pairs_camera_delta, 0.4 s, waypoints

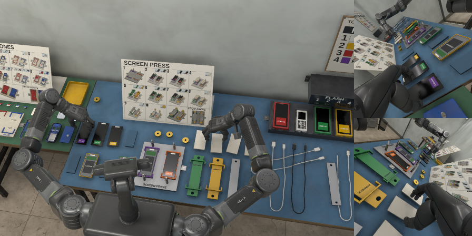R 174 90 1859, 4 57 82, -99 -8 10, 56, tips 15 12 124, 24 82 126, 6 82 125, -10 40 66, -21 39 60. L -439 43 1941, 8 57 82, -98 -10 17, 60, tips 15 -9 124, 24 -84 126, 7 -85 126, -10 -40 66, -21 -39 59. Base. Camera 1635, -6 -57 -82

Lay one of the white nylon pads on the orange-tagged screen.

R: position x=+6 y=+16 z=+21 rotation rx=-0.2 ry=-0.1 rz=+0.7 grip=+1 thumb thumb_x=+0 thumb_y=-1 thumb_z=+0 index index_x=+0 index_y=+0 index_z=+0 middle middle_x=+0 middle_y=+0 middle_z=+0 ring ring_x=+0 ring_y=+0 ring_z=+0 little little_x=+0 little_y=+0 little_z=+0 | L: position x=+3 y=+21 z=+27 rotation rx=-0.2 ry=-0.1 rz=+0.7 grip=+1 thumb thumb_x=+0 thumb_y=+1 thumb_z=+0 index index_x=+0 index_y=+1 index_z=-1 middle middle_x=+0 middle_y=+0 middle_z=+0 ring ring_x=+0 ring_y=+0 ring_z=+0 little little_x=+0 little_y=+0 little_z=+0
